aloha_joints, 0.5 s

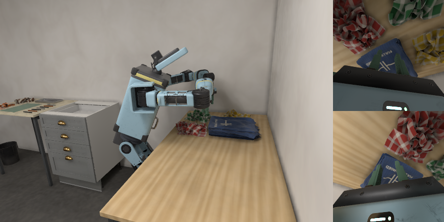R joints 114 21 -83 109 90 -95 57, 430 -35 1007, 5 3 -100, -50 87 0, 36. L joints 119 42 -89 106 94 -90 7, 491 181 1011, 5 -5 -100, 84 54 1, 36. Torso joints 437. Base. Camera 280 -1461 1448, -8 95 -29, 100 7 -5
[2.077, 0.735, -1.558, 1.848, 1.644, -1.564, 0.119, 0.33, 1.987, 0.371, -1.450, 1.895, 1.567, -1.650, 1.002, 0.33, 0.437, 0.000, 0.000, 0.000]

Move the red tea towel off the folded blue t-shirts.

[2.031, 0.770, -1.580, 1.945, 1.610, -1.551, -0.144, 0.33, 1.935, 0.361, -1.479, 1.913, 1.541, -1.631, 0.712, 0.33, 0.437, 0.000, 0.000, 0.000]
